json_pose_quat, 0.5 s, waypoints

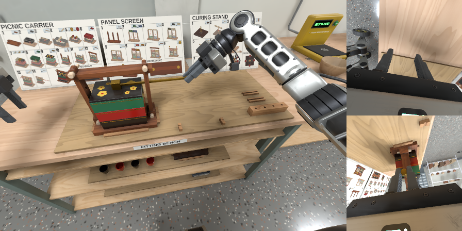R 545 -140 180, 0 71 -70, -100 0 -1, 14. L 519 410 134, 0 0 -100, 100 0 0, 52. Base. Head -10 46. Camera 119 -14 447, 68 -12 -72, -17 -98 0
{"right": {"position": [0.545, -0.140, 0.180], "rotation": [0.275, -0.654, 0.651, 0.270], "gripper": 0.014}, "left": {"position": [0.519, 0.410, 0.134], "rotation": [0.002, 0.707, 0.707, -0.001], "gripper": 0.052}, "base": [0.000, 0.000, 0.000], "head": [-0.175, 0.803]}

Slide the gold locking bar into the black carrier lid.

{"right": {"position": [0.545, -0.080, 0.180], "rotation": [0.276, -0.653, 0.650, 0.272], "gripper": 0.000}, "left": {"position": [0.518, 0.411, 0.133]}, "head": [-0.176, 0.804]}
